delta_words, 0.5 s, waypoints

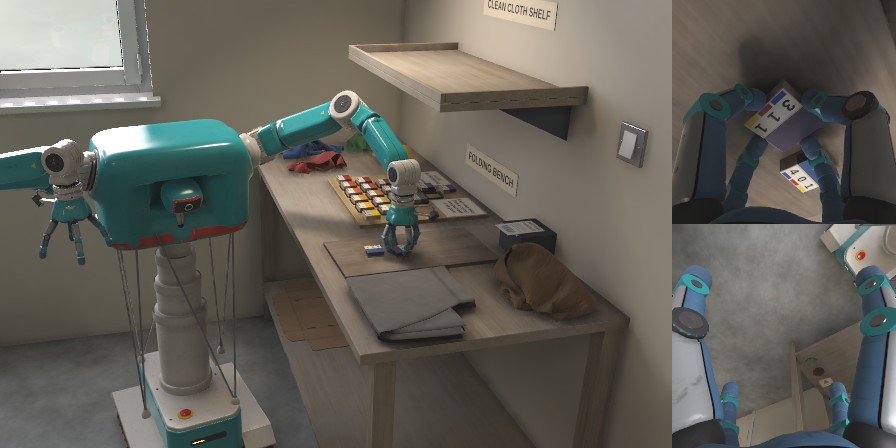R -585 667 1471, 1 100 0, 90 -1 44, 126, tips 0 -73 123, 72 0 123, 0 72 123, -72 0 123. L 184 791 1766, 0 100 -1, 40 -1 -92, 44, tips 0 27 123, 28 0 124, 0 -29 123, -29 0 123. Base. Camera 1623, 0 38 93, 100 -1 0

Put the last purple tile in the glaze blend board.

R right 0 tipleft 1 L right 1 up 32 away 7 tipaway 0 close 17t500489497i485500494m500516494r515500494 B500500500
